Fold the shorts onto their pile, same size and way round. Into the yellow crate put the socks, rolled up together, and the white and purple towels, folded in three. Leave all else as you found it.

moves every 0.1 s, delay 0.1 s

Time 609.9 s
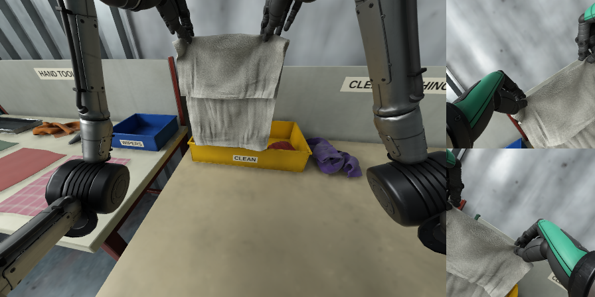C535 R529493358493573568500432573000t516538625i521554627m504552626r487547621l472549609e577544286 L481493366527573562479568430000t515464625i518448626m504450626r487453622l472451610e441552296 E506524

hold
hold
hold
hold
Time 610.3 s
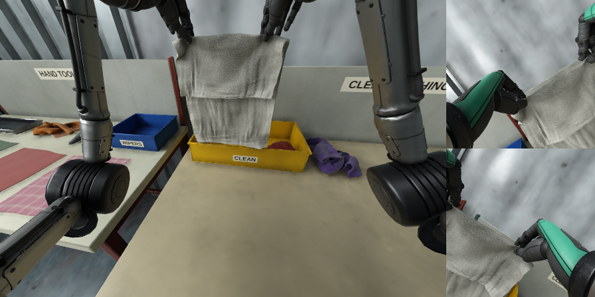C535 R529492358493573568500432573000t516538625i521554627m504552626r487547621l472549609e577544286 L481493366527573562479568430000t515464625i518448626m504450626r487453622l472451610e441552296 E506524

hold
hold
hold
hold
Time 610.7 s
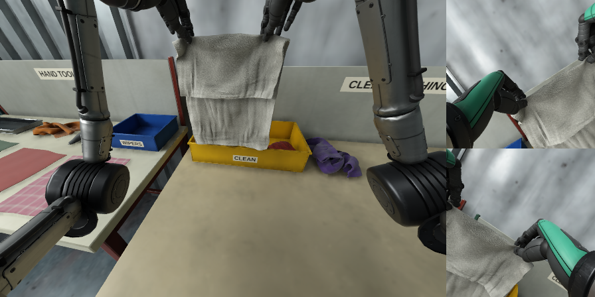C535 R529492358493573568500432573000t516538625i521554627m504552626r487547621l472549609e577544286 L481493366527573562479568430000t515464625i518448626m504450626r487453622l472451610e441552296 E506524

hold
hold
hold
hold
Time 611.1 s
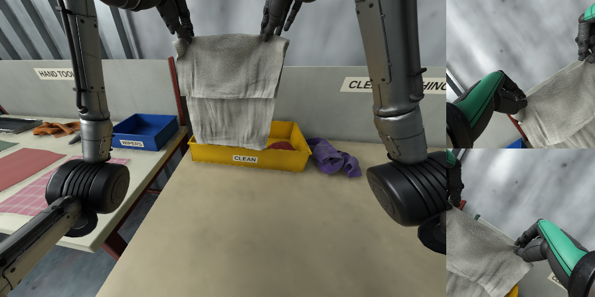C535 R529492358493573568500432573000t516538625i521554627m504552626r487547621l472549609e577544286 L481493366527573562479568430000t515464625i518448626m504450626r487453622l472451610e441552296 E506524

hold
hold
hold
hold
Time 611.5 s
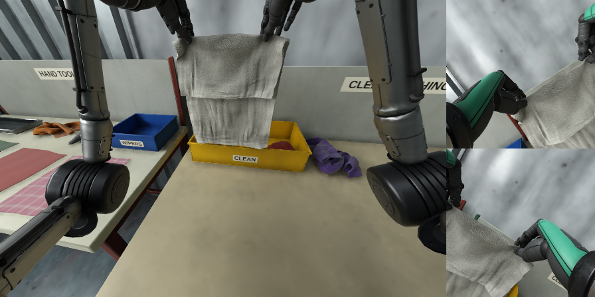C535 R529492358493573568500432573000t516538625i521554627m504552626r487547621l472549609e577544286 L481493366527573562479568430000t515464625i518448626m504450626r487453622l472451610e441552296 E506524

hold
hold
hold
hold
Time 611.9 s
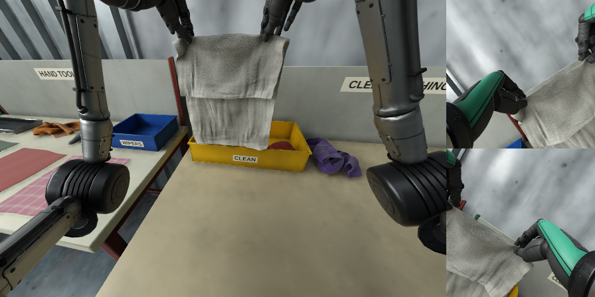C535 R529492358493573568500432573000t516538625i521554627m504552626r487547621l472549609e577544286 L481493366527573562479568430000t515464625i518448626m504450626r487453622l472451610e441552296 E506524

hold
hold
hold
hold
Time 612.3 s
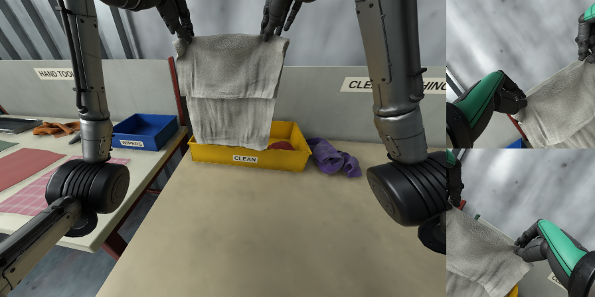C535 R529492358493573568500432573000t516538625i521554627m504552626r487547621l472549609e577544286 L481493366527573562479568430000t515464625i518448626m504450626r487453622l472451610e441552296 E506524

hold
hold
hold
hold
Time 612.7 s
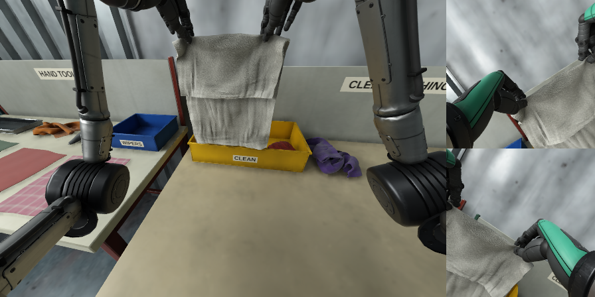C535 R529492358493573568500432573000t516538625i521554627m504552626r487547621l472549609e577544286 L481493366527573562479568430000t515464625i518448626m504450626r487453622l472451610e441552296 E506524

R500500500 L500500500
R500500504 L501500504
R501500509 L501500510
R502499515e503493500 L502499516e496494501
R502499519e507489499 L503499521500501500500e491491501
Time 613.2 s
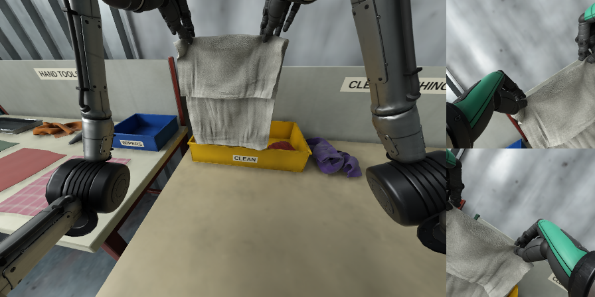C535 R530493361492573568500432573000t516538625i521554627m504552626r487547621l472549609e576544286 L481493368527573562478568430000t515464625i518448626m504450626r487453622l472451610e441552297 E506524

R503500521500501500500e505490500 L503500523e494490501
R502500521 L503500523501501500500
R502501520 L503500521
R502501517 L502501518501501500500
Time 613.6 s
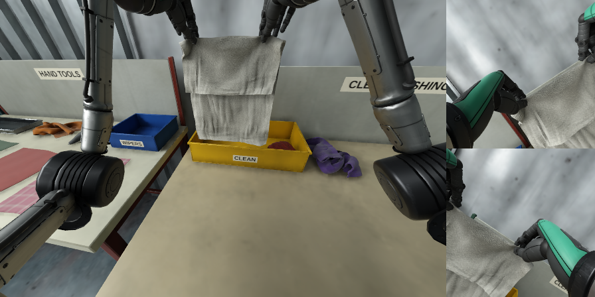C535 R531493370493574567501432574000t516538625i521554627m504552626r487547621l472549609e577540286 L483493378528573562477568430000t515464625i518448626m504450626r487453622l472451610e439548297 E506524

R502503513501501501500 L502504514
R502506510 L502506510
R501513508 L502513508
R501519507 L501518507
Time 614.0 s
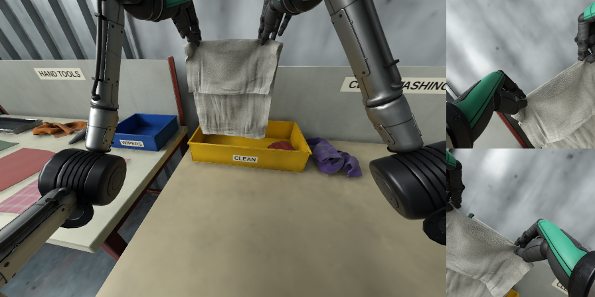C535 R531495375493573568502432573000t516538625i521554627m504552626r487547621l472549609e576540287 L483495383529573562477568431000t515464625i518448626m504450626r487453622l472451610e441547297 E506524

R501524506 L501524506
R501527505 L501526505
R500528505 L501528505
R501528505 L501528505
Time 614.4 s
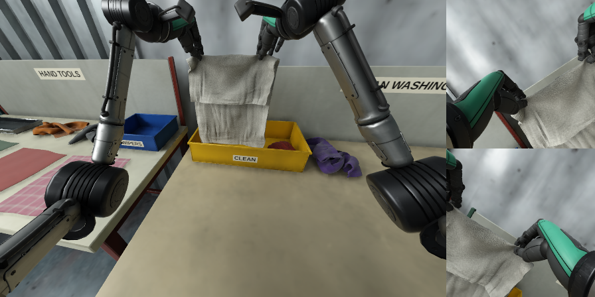C535 R532505378493573568502432573000t516538625i521554627m504552626r487547621l472549609e578546285 L484505386528573562477568431000t515464625i518448626m504450626r487453622l472451610e440554296 E506524

R501526505 L501526506
R501524506 L501524507
R501522507 L501522507
R502522507e505510495 L501522507500500499500
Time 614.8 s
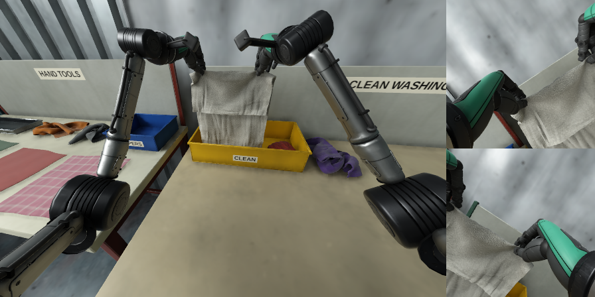C535 R532515380493573568502432573000t516538625i521554627m504552626r487547621l472549609e579553284 L484516389528573562477568431000t515464625i518448626m504450626r487453622l472451610e439561294 E506524

R502520510501499500500 L501520510501501499500
R502517512502498500500 L501517513502501499500
R503516516503498500500 L502515516502502499500
R503515518503499500500 L503515518503502499500
